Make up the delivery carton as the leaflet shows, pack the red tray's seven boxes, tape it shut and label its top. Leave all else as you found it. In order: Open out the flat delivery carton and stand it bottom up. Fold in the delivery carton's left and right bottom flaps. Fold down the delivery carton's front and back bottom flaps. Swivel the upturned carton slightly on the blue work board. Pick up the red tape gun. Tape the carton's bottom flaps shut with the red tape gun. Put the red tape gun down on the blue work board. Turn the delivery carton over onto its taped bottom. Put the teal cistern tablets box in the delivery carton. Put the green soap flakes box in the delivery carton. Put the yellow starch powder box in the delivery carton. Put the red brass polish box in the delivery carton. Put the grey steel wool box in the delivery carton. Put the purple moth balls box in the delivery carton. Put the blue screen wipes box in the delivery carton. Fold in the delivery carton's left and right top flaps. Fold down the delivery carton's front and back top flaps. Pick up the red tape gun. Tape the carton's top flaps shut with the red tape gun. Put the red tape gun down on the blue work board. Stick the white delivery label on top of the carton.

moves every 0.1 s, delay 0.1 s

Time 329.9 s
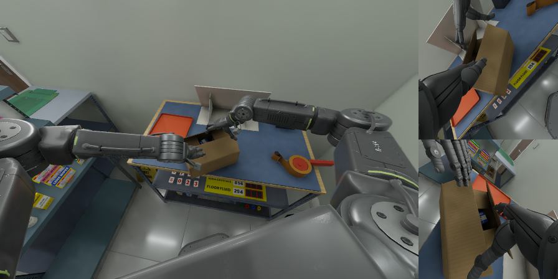C552 R513629356509600496410510542081t513469588i519608591m504611591r489611588l474605571e593569312 L482628318493598481467480408025t546413562i522380581m503371585r485378582l466396571e408555285 E484551

hold
R500499498
hold
hold
L500499498
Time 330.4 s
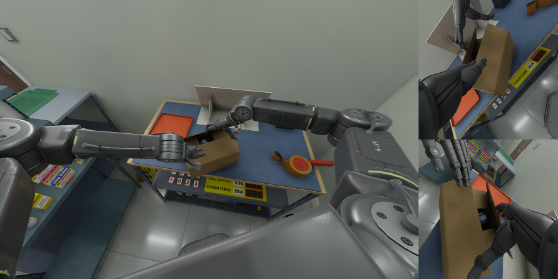C552 R514629356509600496410510542081t512469588i518610590m504611591r489611588l474605571e594569312 L482628317493598481467479408024t546413562i522380581m504371585r485378582l466396571e408555285 E484551

hold
hold
Rt500500501i500499500
Rt500503504i500495504m500497502r500499501
Rt501509509i500488510m500491507r500495505l500499502
Rt501516512i500480513m499487510r500487510l501493508
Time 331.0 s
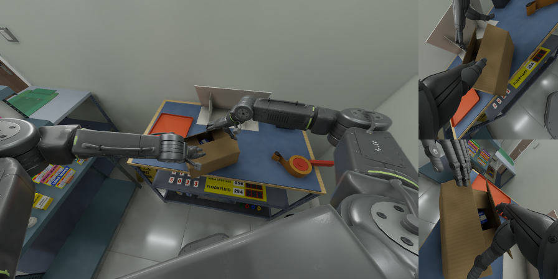C552 R514629356509600496410510542081t512469590i518609591m504611591r489611588l474605571e594569312 L483628317493598481467479408024t546413562i522380581m504371585r485378582l466396571e408555285 E484551

Rt502516510i500487508m500486510r500485511l501490510
Rt502512506i500490505m500490507l501488511
Rt499507503m500491505r500492505
Rr500494503l500496503
Rl501496503
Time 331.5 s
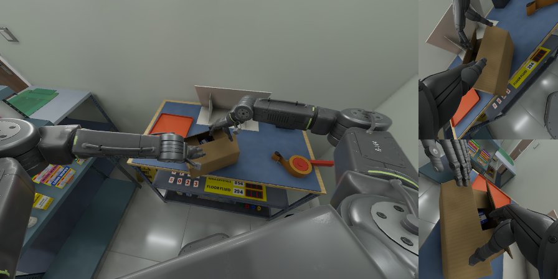C552 R514629356509600496410510542081t514489603i518590604m503592605r489594601l476591583e594569312 L483628317493598481467479408024t546413562i522380581m504371585r485378582l466396571e408555285 E484551

R504490504504502503500t500506501i500491501m500494500r500492501l501494504 L502494502500498499500
R515469514512506509500t500511501i500486501m500489500r500488500l501491505 L507483510502495497500
R527451524519509515500t500513501i500486501m500488500r500488500l501491504 L512472517504492495500
R535443529524511518500t500513500i500488500m500488500r500488500l500491504 L516467520505491493500
R539444531526512519500t500511500i500488500m500488500r500487500l500491503 L517467522505490492500
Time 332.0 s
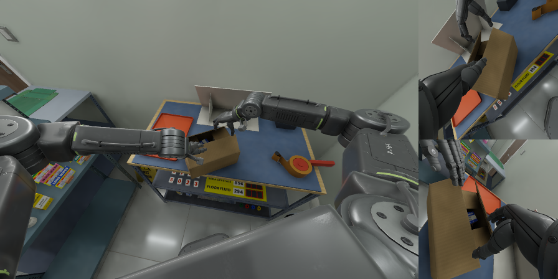C552 R519617362497599511413492548063t513501605i518575605m503579605r490579602l477580590e604564304 L486621322498599483473483405024t546413562i522380581m504371585r485378582l466396571e410553286 E484551

R542448533528511518500t500511500i500491500m500488500r500488500l500490502 L515468524505490492500e509490505
R547459533528510516500t500503500m500493500r500495500l500493501 L514469526505489491500
R553474533529509514500t500503500i500498500m500495500r500496500l500496500 L513469527506489490500
R558496528527507509500t500503500m500497500l500497500 L513471528506489490500
R557521519522503502500l500497500 L513471529506489490500
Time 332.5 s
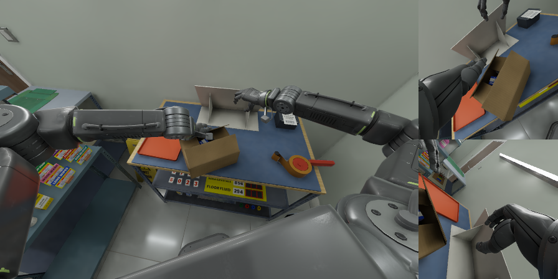C552 R539598380478582552429450549041t513512605i518564605m504566605r490566602l477569592e615561290 L493607334514599492487494401024t546413562i522380581m504371585r485378582l466396571e413550288 E484551

R554540508514501496500t500506499i500496499m500498499 L514472529506489489500
R554550499508503493500t500501500i500499500m500499500l500500499 L513474530507489488500
R554548492502507493500l500499500 L512475531507489488500e511500505
R554543486498511494500i500502500e507516476 L511475531507489488500e514500505
R553536481494514495500i500501500e505511484 L511474531507489488500e515500506
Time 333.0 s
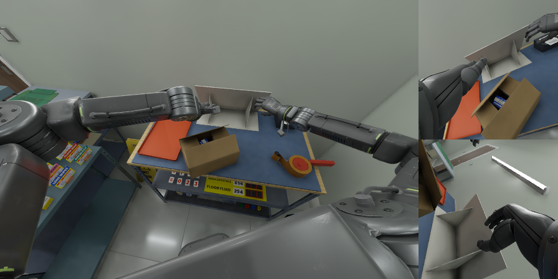C552 R564616383485573566428446544036t513515604i518563605m504563605r490565602l477566592e618568281 L499595349531595505504503400024t546413562i522380581m504371585r485378582l466396571e418549290 E484551

R552531477491516496500e508515469 L511474531506489489500e516500506
R551526474489517497500e507519464 L510473530506490489500e518499506
R555524471487520498500e505526458 L510472530506491490500
R560520468485523499500 L510471529506492491500
R563519464482526500500 L509470529505492492500
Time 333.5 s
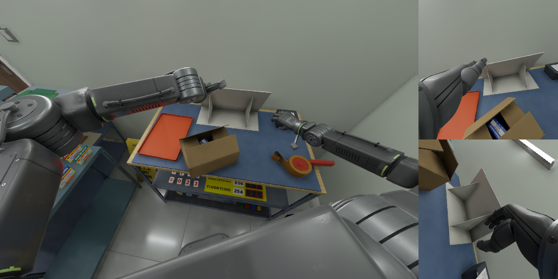C552 R588629373504583556440457568036t513515605i518564605m504563605r490565602l477565592e622575265 L505583364544588519521510403024t546413562i522380581m504371585r485378582l466396571e426548293 E484551

R564518462481528501500 L509469528504493493500
R563519462480528501500 L509467527504494493500
R562521462480528501500 L508466526504495494500
R560524463481528501500 L508466525504495495500
R556531466482526501500 L506471520503496496500
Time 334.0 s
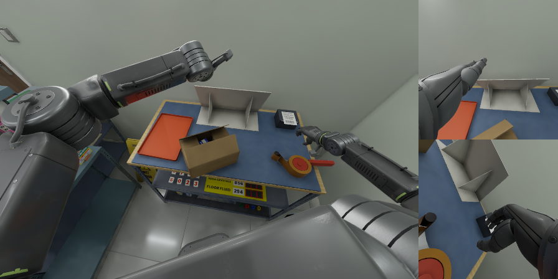C552 R617639357520595524475481595036t513515605i518564605m504563605r490565602l477565592e621581252 L509569378551582528531513406024t546413562i522380581m504371585r485378582l466396571e436545296 E484551

R549542470484523501500 L503482512
R536546477488517500500
R519544486493510500500 L499498500
R506533493
R499518497
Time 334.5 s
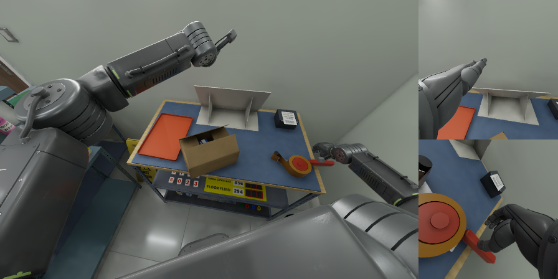C552 R635657346522598500502499600036t513515605i518564605m504563605r490565602l477565592e618587254 L510563383552580531534514407024t546413562i522380581m504371585r485378582l466396571e439543296 E484551

hold
hold
R499499499
hold
L499499498
hold
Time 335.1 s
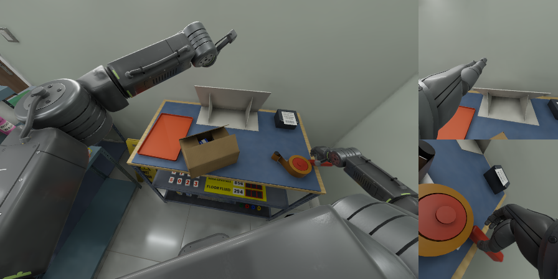C552 R635660346522597500503500600036t513515605i518564605m504563605r490565602l477565592e618588254 L510563382552580531534514407024t546413562i522380581m504371585r485378582l466396571e439543296 E484551

L498499498
hold
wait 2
R499509499
R499519499t500503500i500497500m500497500r500497500l500499500
R499526498t500505500i500495500m500495500r500495500l500497500
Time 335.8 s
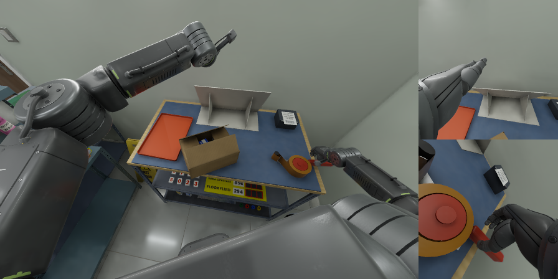C552 R635661346522597500503500600036t513515605i518564605m504563605r490565602l477565592e618588255 L510563383552580531534514407024t546413562i522380581m504371585r485378582l466396571e439543296 E484551

R499526498t500505500i500495500m500495500r500495500 L499499499
R499517498t500505500i500495500m500495500r500495500l500497500
R499507499t500504500i500495500m500495500r500495500l500496500
Rt500504500i500495500m500495500r500495500l500496500
Rt500505500i500495500m500497500r500495500l500496500
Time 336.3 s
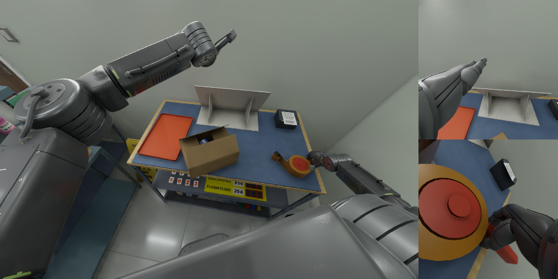C552 R635670346522597500503500600022t513522605i518556605m504556606r490557602l477560592e614593257 L510563383552580531534514407024t546413562i522380581m504371585r485378582l466396571e439543296 E484551

Ri500499500m500501500r500495500l500495500
Rt501513496i500493498m500496498r500494500l500492500
Rt503526489i499486495m500492497r500497499
Rt504536481i499480491m500489495r501494498
R499499499t504535482i499481492m500490496r501493498l501496499
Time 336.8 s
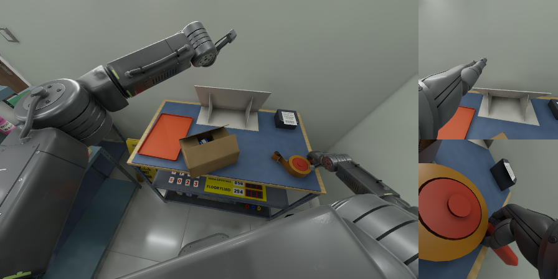C552 R635671346522597499503500600017t513524604i517553605m503553605r489553603l476552592e614593258 L510563383552580531534514407024t546413562i522380581m504371585r485378582l466396571e439543296 E484551

R498496499500500498500t504535482i500480492m501490496r501494498
R495483498504499488500
R492467498509499477500m501490496
R490456498517497469500r500495498
R489454498523495466500
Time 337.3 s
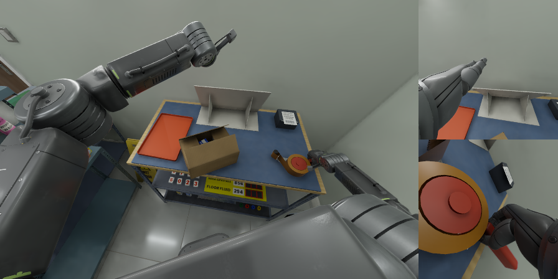C552 R634664346538592506500493600016t515525604i516553605m504552605r490551602l477549592e610599248 L510563383552580531534514407024t546413562i522380581m504371585r485378582l466396571e439543296 E484551

R488459498529490467500
R487467500534485469500
R488477501536479473500t500535482r500498500l500499500
R488486502536474476500
R489489503535471481500e455527530
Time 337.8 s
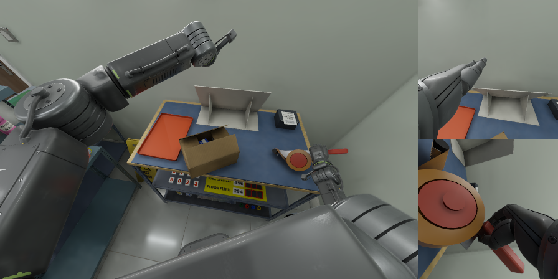C552 R631648349566556549473456586016t515524604i516553605m504552604r490550601l477549591e589617237 L510563383552580531534514407024t546413562i522380581m504371585r485378582l466396571e439543296 E484551

R491486505535469485500
R495476507535468488500
R498469507532470491500t500536481m500492497
R500474504521479494500
R500484501
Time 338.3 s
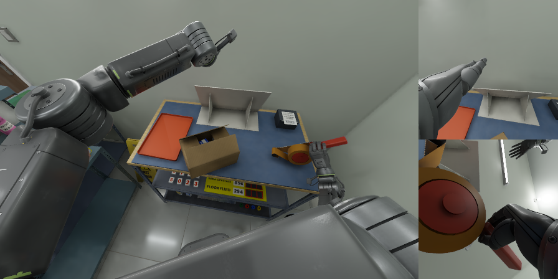C552 R626638353535500594429435527016t514524604i516553605m504552605r489551602l476549592e585620256 L510563383552580531534514407024t546413562i522380581m504371585r485378582l466396571e439543296 E484551

hold
hold
R499497498501500501500t501536482r501496499l502497499
hold
R500498499
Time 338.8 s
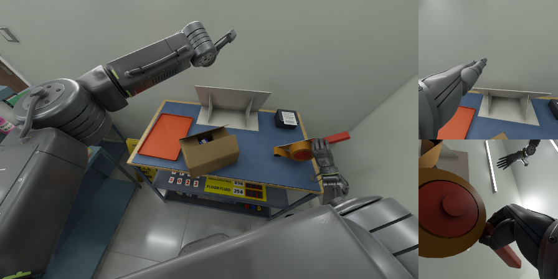C552 R627635353530495595427434520016t513524604i516552605m503552605r490551602l476550592e587619258 L510562383552580531534514407024t546413562i522380581m504371585r485378582l466396571e439543296 E484551

R500494501
R502476509500496500500
R504456519501493501500
R506442527502491501500 L498499498
R507437529502491501500 L498500499
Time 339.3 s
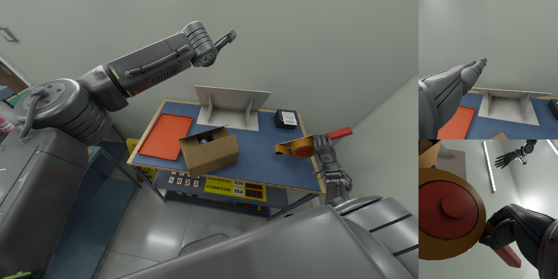C552 R627628357527495596427434517016t513524604i516552605m503552605r490551602l477550592e589618258 L510563383552580531534514407024t546413562i522380581m504371585r485378582l466396571e439543296 E484551

R507436529501491500500
R506436529501492500500 L497500499
R506436529501493500500
R506436528501494500500i501482493m500493498l502497499
R506436528500495500500
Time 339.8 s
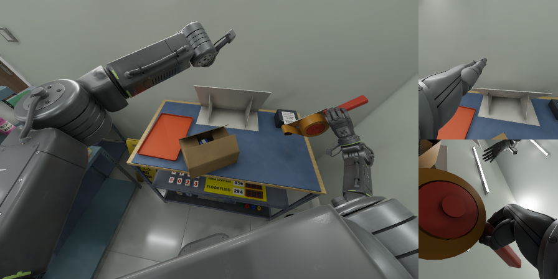C552 R630598372513493599425434505016t513524604i516552605m503552605r490551602l477550592e602605269 L509563383552580531534514407024t546413562i522380581m504371585r485378582l466396571e439544296 E484551

R506436528500496501500 L498500498500499500500
R506436528500496501500i497484494
R505440526 L498500498
R503458517
R501478507
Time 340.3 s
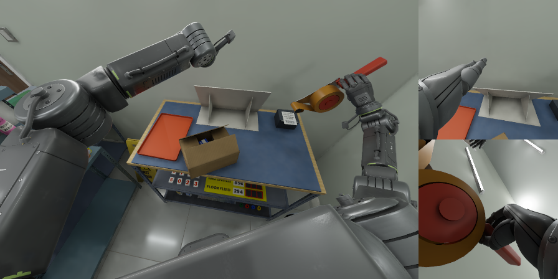C552 R633571386506493600425433500016t512523605i518552605m503552605r490551602l477550592e608590281 L509563383552580531535514407024t546413562i522380581m504371585r485378582l466396571e439544295 E484551

hold
R499497497500500500500
hold
L498499498 B499501501
L498499498 B493505505
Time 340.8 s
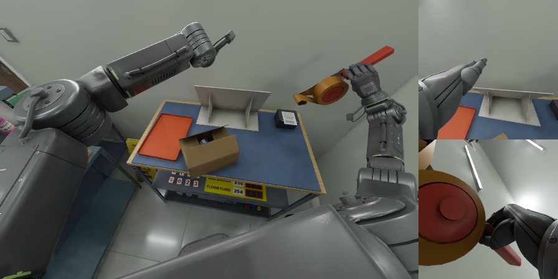C552 R633569387506493600425434500016t512523605i518552605m503552605r490551602l477550592e609589282 L509563383552580531535514407024t546413562i522380581m504371585r485378582l466396571e438544295 E484551

B481513513
B468521521
B459526527
B456528529
B458527527
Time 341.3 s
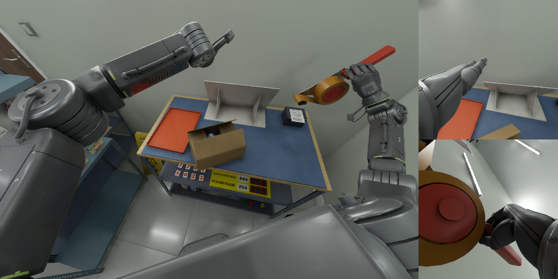C552 R633568386506493600425434500016t512523605i518551605m503552605r490551602l477550592e607590278 L508563382552580531535514407024t546413562i522380581m504371585r485378582l466396571e435543290 E484551

B465523523
B476516516
Rt503537481i499484493m501494498r500495498 B490507507
hold
hold
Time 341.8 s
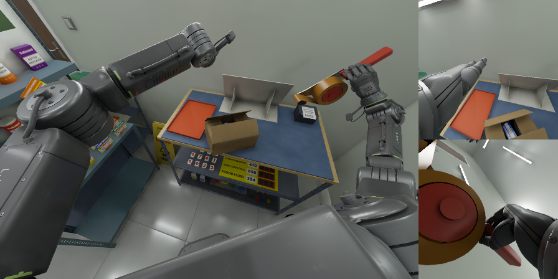C551 R634568388506493600425434500016t512523605i518552605m503552605r490551602l477550592e610589285 L510563384552579532535514407024t546413562i522380581m504371585r485378582l466396571e441544298 E484551

hold
hold
hold
hold
hold
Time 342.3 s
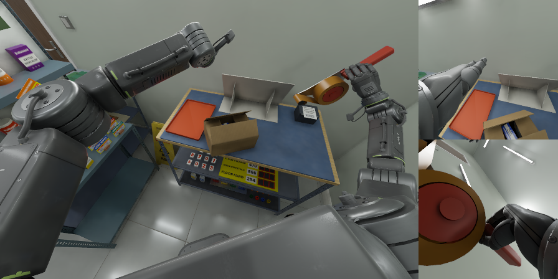C552 R633568387506493600425434500016t512523605i517552605m504552605r490551602l477550592e609590282 L509563383552580532535514407024t546413562i522380581m504371585r485378582l466396571e438544296 E484551

hold
hold
hold
hold
L498498496
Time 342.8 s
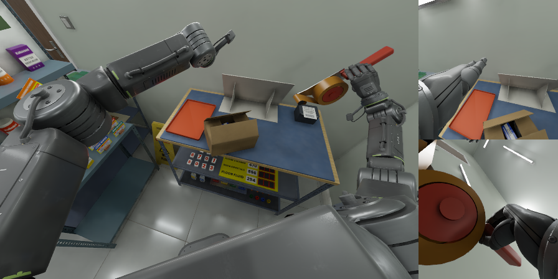C552 R633569387506493600425434500016t512523605i517551605m504552605r490551602l477550592e609590281 L509563383552580531535514407024t546413562i522380581m504371585r485378582l466396571e438544295 E484551

R498500497 L499501497
R499505498e499505504 L499506498e504508501
R499511499r500496499l501497499e500511503 L499512499e504514500
R499516498e500518502 L499518498e504520500
R498521498e500522502 L499522498e503524500
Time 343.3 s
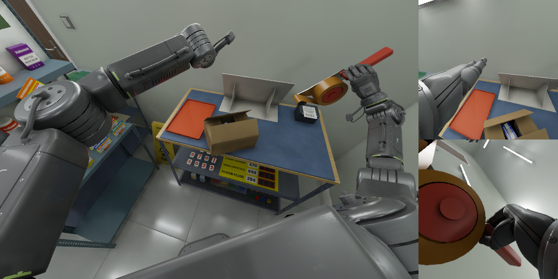C552 R633569387506493600425434500016t512523605i517552605m504552605r489551602l477550592e609590282 L509564383552580531535514407024t546413562i522380581m504371585r485378582l466396571e439545296 E484551

R498526497e498525503 L499527497e503528501
R498528497e498525504 L498529497e503529501
R498525497e498524504 L498527497e503527501
R498521498e499522503 L499523498e503524500
R499521498e500522503 L499522498e504523500
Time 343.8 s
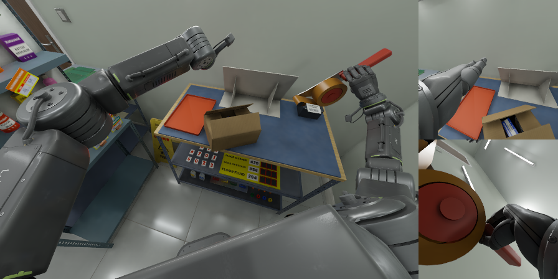C552 R633571387506493600425434500016t512523605i517552605m504552605r489551602l477550592e608591282 L509565383552580531535514407024t546413562i522380581m504371585r485378582l466396571e438546296 E484551

R499522497e500523503 L499523497e504525500
R499523497e499524503 L499524497e503526500
R498522497e499523503 L499523498e503525500
R498521498e499522503 L499522498e503523500
R498520498e500521502 L499522498e503523500
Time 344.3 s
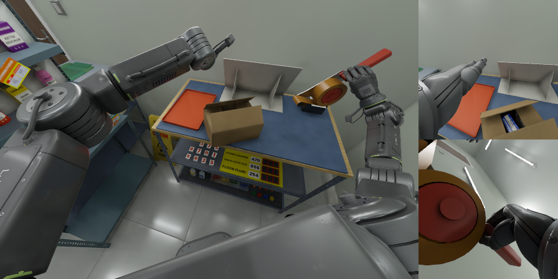C552 R633571387506493600425434500016t512523605i517552605m504552605r489551602l477550592e608591282 L509565383552580531535514407024t546413562i522380581m504371585r485378582l466396571e439546296 E484551

R498520498m500495499e500522502 L499521497e503523500
R499521497e500523502 L498522498e503525500
R499522497e500523503 L498523498e503526500
R499522498e499523503 L499524498e503526500
R498522498e499523503 L499523498e503525500
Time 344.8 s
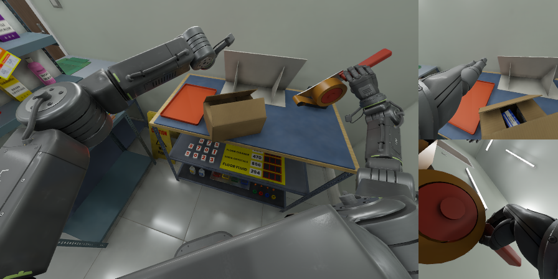C552 R633570387506493600425434500016t512523605i517552605m504552605r489551602l477550592e608591282 L509565383552580531535514407024t546413562i522380581m504371585r485378582l466396571e439546296 E484551

R498521498e500523503 L499522498e503524500
R498521498e500523502 L499522498e503524500
R499521498e500523502 L499523497e503525500
R499523498e499524503 L499525497e503526500
R499522498e499524502 L499524498e503526500
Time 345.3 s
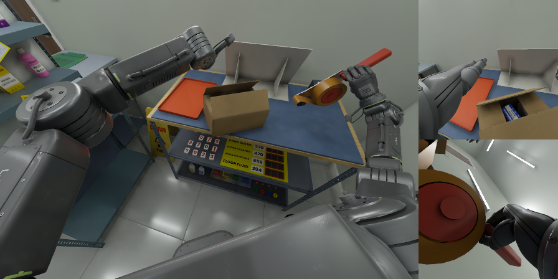C552 R633570387506493600425434500016t512523605i517552605m504552605r489551602l477550592e608591282 L509565383552580531535514407024t546413562i522380581m504371585r485378582l466396571e439546296 E484551

R499519498e500523502 L499520498e504523500
R499513497e501519501 L499514498e504519500
R499506497e500512501 L499507498
Re500504502
hold
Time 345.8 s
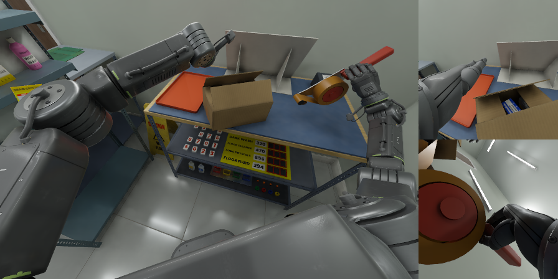C552 R634568387506493600425434500016t512523605i517552605m504552605r489551602l477550592e609589282 L509563383552580531535514407024t546413562i522380581m504371585r485378582l466396571e439544296 E484551

L498500498
R498499498
hold
hold
Lt503501501i500501502
Lt516516510i499507509m500505506r500502502
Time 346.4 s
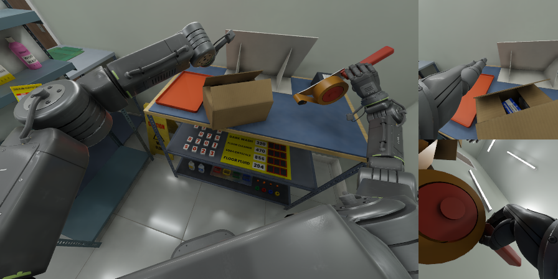C552 R633569387506493600425434500016t512523605i517552605m504552605r489551602l477550592e609589282 L509563383552580531535514407024t547413562i522380581m504371585r485378582l466396571e439544296 E484551

Lt518540525i497517516m500515513r501509509l502503503
Lt500564537i496525519m500528517r503519515l504505506
Lt464576533i497524514m500529513r504525516l507510510
Lt451561518i498515508m500521507r503517510l508512511
Lt465534505m500513503r502514506l505508507
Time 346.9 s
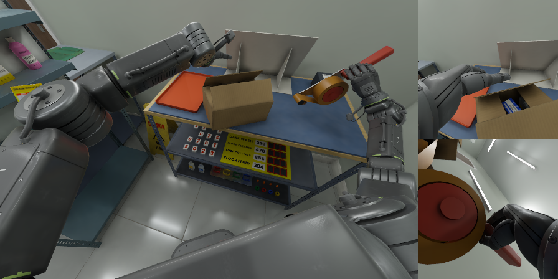C552 R633569387506493600425434500016t512523605i517552605m504552605r489551602l477550592e609589282 L509563383552580531535514407059t553473600i518404601m504398603r488396596l470401577e439544296 E484551

Lt484517497
Lt493508498l501503502
Lt494504498r500501500 E494492
E480470
E464444
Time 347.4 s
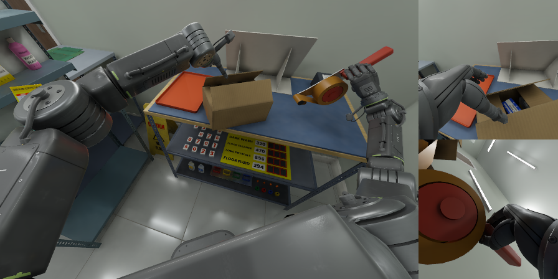C551 R631569389505493600425434499016t512523605i517552605m504552605r489551602l477550592e608590283 L507563383551580532536514408080t514510603i518410604m504410606r490410602l476414587e438544295 E483550

Ll500498499 E456430
E461438
hold
hold
Rt504537481l500496499
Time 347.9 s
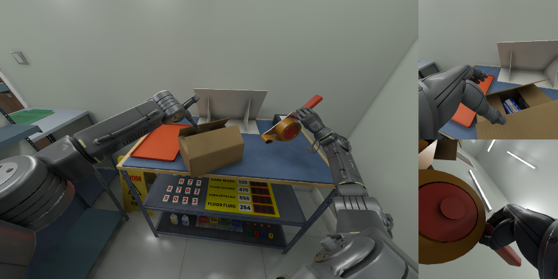C534 R601575407487493599427434486016t512523605i517552605m504552605r489551602l477550592e597596299 L479569379545580541552514416080t513510603i518410604m504410606r490410602l476412586e428550279 E473534

hold
hold
Rl502495499
hold
hold
